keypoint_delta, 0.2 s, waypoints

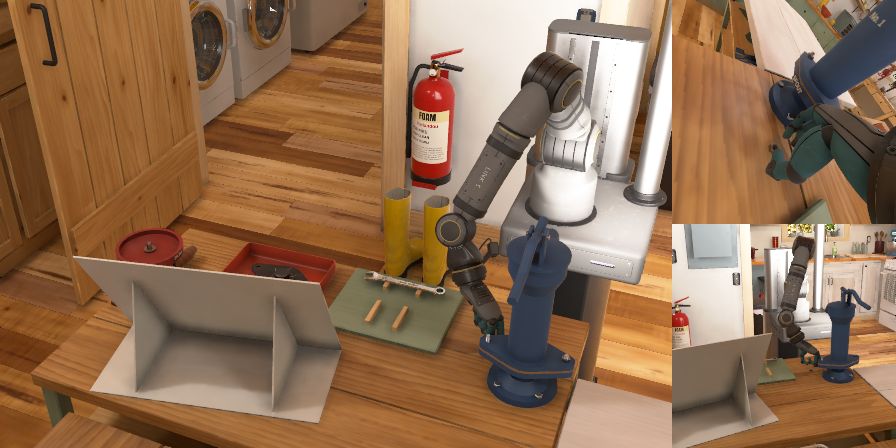R 264 1017 1215, 5 100 4, 37 2 -93, 11, tips 15 23 90, 15 56 91, 5 36 62. Base. Camera 1035, -1 53 85, 100 2 0

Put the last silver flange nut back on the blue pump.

R498500499499501504502501496t500499500i500499500m500500500 B500500500
